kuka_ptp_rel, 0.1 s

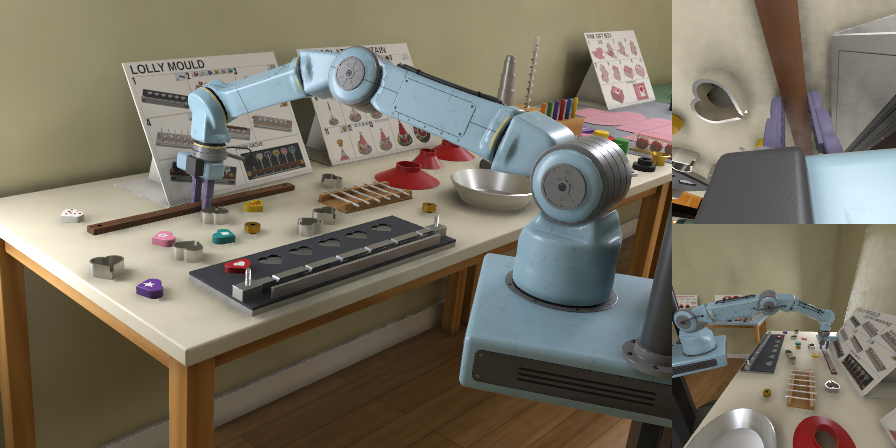R joints 25 74 20 42 -37 77 -95, 740 -214 798, 4 8 -100, 87 -49 0, 23. Torso joints 491. Base. Camera 145 1149 1303, 22 -91 -34, -96 -26 7

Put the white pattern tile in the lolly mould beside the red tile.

PTP_REL {A1 0.01, A2 -0.47, A3 -0.03, A4 0.12, A5 -0.02, A6 0.41, A7 -0.14}
GRIP(0.0)
